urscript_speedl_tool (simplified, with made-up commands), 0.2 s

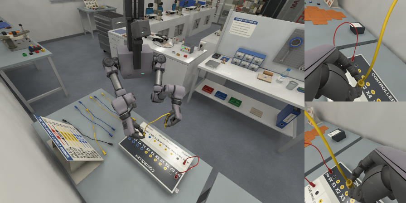R -13 682 440, 71 71 4, -9 14 -99, 0, tips 13 36 124, 22 59 126, 5 44 66, -12 42 59, -27 39 53. L 134 681 522, -62 71 -33, -58 -14 80, 0, tips 12 -36 124, 21 -57 125, 5 -45 63, -12 -43 56, -28 -40 51. Base. Camera 936, 4 68 73, 100 -6 0

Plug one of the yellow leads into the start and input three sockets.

right: speedl(in_tool([0.000, 0.000, 0.000, 0.00, 0.00, 0.00]), a=5)
right: rq_move(255)
right: set_thumb([0.000, 0.000, 0.000])
right: set_index([0.000, 0.000, 0.000])
right: set_middle([0.000, 0.000, 0.000])
right: set_ring([0.000, 0.000, 0.000])
right: set_little([0.000, 0.000, 0.000])
left: speedl(in_tool([0.000, 0.000, 0.000, 0.00, 0.00, 0.00]), a=5)
left: rq_move(255)
left: set_thumb([0.000, 0.000, 0.000])
left: set_index([0.000, 0.000, 0.000])
left: set_middle([0.000, 0.000, 0.000])
left: set_ring([0.000, 0.000, 0.000])
left: set_little([0.000, 0.000, 0.000])
set_base([0.014, 0.004, 0.08])
